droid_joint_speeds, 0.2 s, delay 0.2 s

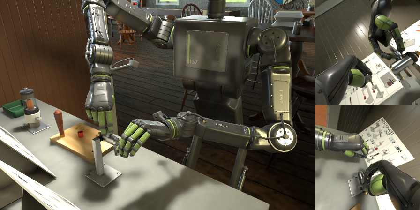R joints 130 31 -147 107 97 -18 30, 510 -132 1016, 0 0 -100, 79 61 0, 22, tips 16 32 124, 24 68 125, 5 69 125, -10 42 56, -22 42 51. L joints 32 18 -59 102 -48 -42 78, 564 -34 1000, 81 -28 -51, -48 17 -86, 0, tips 15 -41 124, 21 -51 125, 4 -50 125, -12 -51 122, -28 -53 109. Torso joints 458. Base. Camera 979 357 1393, -76 -50 -42, -54 84 -2

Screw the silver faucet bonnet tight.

[-0.40, 0.18, 0.71, 0.19, -0.93, -1.26, 1.57, 0.93, 0.000, 0.000, 0.000, 0.000, 0.000, 0.000, 0.000, 0.000, 0.000, 0.000, 0.000, 0.000, 0.000, 0.000, 0.000, -0.01, 0.00, 0.00, -0.01, -0.02, 0.01, 0.01, 1.00, 0.000, 0.000, 0.000, 0.000, 0.000, 0.000, 0.000, 0.000, 0.000, 0.000, 0.000, 0.000, 0.000, 0.000, 0.000, 0.004, 0.000, 0.000, 0.00]
